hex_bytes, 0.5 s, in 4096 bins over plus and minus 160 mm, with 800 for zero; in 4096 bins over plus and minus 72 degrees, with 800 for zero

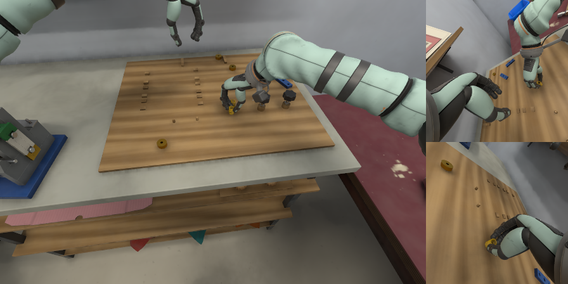R 53 369 417, 0 100 0, -80 0 60, 8, tips 13 30 104, 18 52 105, 3 48 105. L -58 197 453, 1 100 0, -79 0 -61, 31, tips 13 -17 104, 18 -61 105, 3 -61 105. Base. Head 0 34. Camera 401, 0 78 62, 100 0 0

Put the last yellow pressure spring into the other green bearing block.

8257C4774800800800FFF8007F18037FE8037FC7FF80980D80A7F58098008008009D6800800800800800800800800800800800800800800
